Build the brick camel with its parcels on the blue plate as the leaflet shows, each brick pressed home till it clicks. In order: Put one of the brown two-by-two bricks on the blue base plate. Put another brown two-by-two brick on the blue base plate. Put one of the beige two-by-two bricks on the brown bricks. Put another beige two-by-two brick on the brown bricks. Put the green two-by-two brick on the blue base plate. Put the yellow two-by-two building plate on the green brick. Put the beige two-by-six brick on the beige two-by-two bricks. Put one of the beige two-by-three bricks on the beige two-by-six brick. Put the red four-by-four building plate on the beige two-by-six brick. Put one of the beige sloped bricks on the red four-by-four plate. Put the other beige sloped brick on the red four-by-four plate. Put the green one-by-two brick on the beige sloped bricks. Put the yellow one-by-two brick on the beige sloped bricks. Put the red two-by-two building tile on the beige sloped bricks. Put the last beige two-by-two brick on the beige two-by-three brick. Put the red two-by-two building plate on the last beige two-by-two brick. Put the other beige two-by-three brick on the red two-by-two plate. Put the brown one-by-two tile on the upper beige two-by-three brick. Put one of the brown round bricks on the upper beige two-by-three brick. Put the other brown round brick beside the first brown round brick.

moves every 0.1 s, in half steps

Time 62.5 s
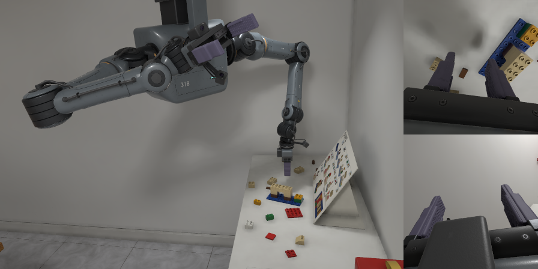C520 R515508412557477421429536439094e397543450 L584688614500600500484500401050e603552645

L550514588500460500500
L549520589500460500500
L549522589500460500500
L549522586500460500500
L549524586500460500500
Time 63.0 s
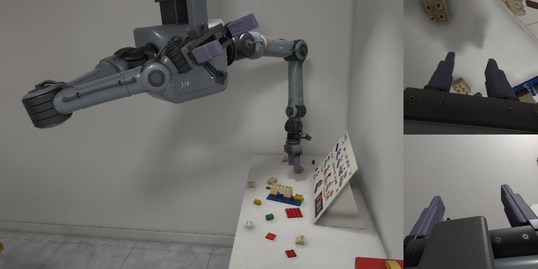C520 R515508412557477421429536439094e397543450 L598694639500600500522500403050e602548648

L546526586500460500500
L544526580502462499500
L537528567502466499500
L522532541500478500500
L509530518500488500500
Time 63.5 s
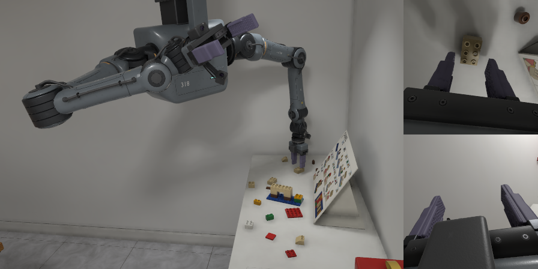C520 R515508412557477421429536439094e397543450 L608702656500600500549500413050e600556648

L504518505
L503506500
hold
L499500498
hold
